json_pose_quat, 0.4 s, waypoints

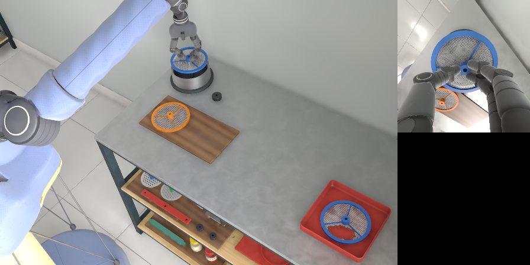R 810 -402 135, 1 0 -100, 38 -92 0, 12, tips 0 -18 176, 15 17 177, -15 16 178. Base. Camera -594 -1149 1458, 58 31 -75, 35 -93 -12
{"arm": {"position": [0.810, -0.402, 0.135], "rotation": [0.001, 0.981, 0.194, 0.003], "gripper": 0.012, "thumb": [0.000, -0.018, 0.176], "index": [0.015, 0.017, 0.177], "middle": [-0.015, 0.016, 0.178]}, "base": [0.000, 0.000, 0.000]}

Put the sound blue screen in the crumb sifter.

{"arm": {"position": [0.810, -0.400, 0.129], "gripper": 0.000, "thumb": [0.000, -0.008, 0.172], "index": [0.015, 0.010, 0.174], "middle": [-0.015, 0.007, 0.175]}}
